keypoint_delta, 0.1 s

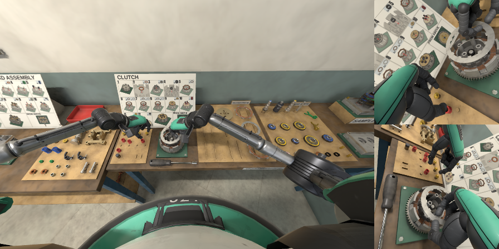R -37 507 324, 2 100 -2, -87 3 49, 3, tips 18 33 106, 19 57 108, 6 44 64, -10 42 57, -22 41 52. L -214 516 356, 0 100 -1, -56 -1 -83, 20, tips 15 -22 125, 15 -71 126, 6 -44 75, -10 -40 66, -21 -39 60. Base. Head -3 51. Camera 595, 0 78 62, 100 0 0

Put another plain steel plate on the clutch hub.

R501500500496500502504500498t500501499i501496497m500500502r500499503l501500501 L500500500498500496503500503t500500500i500500500m500500500r500500500l500500499 B500500500 E500499
